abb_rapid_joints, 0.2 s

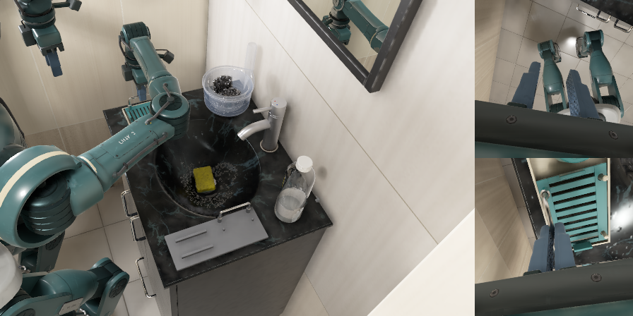R joints 87 10 -87 68 -94 91 -90, 533 -16 881, -1 0 -100, -52 -85 0, 4. L joints 118 27 -84 111 -59 98 -118, 330 60 1082, 0 0 -100, -43 -90 0, 34. Torso joints 327. Base. Camera -149 -677 1758, 57 27 -78, 52 -85 9
T_ROB_R: MoveAbsJ [86.8,9.6,-87.2,67.9,-93.5,91.0,-90.4], vmax, fine, tool0;
T_ROB_R: g_MoveTo 4.5;
T_ROB_L: MoveAbsJ [118.1,27.3,-83.7,111.1,-59.5,98.3,-117.8], vmax, fine, tool0;
T_ROB_L: g_MoveTo 33.8;
Set_torso [326.9];
Set_base [0.0,0.0,0.0];

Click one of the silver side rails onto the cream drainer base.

T_ROB_R: MoveAbsJ [86.9,9.5,-87.1,67.9,-93.5,91.1,-90.3], vmax, fine, tool0;
T_ROB_R: g_MoveTo 0.0;
T_ROB_L: MoveAbsJ [118.0,27.3,-83.7,111.2,-59.5,98.3,-117.7], vmax, fine, tool0;
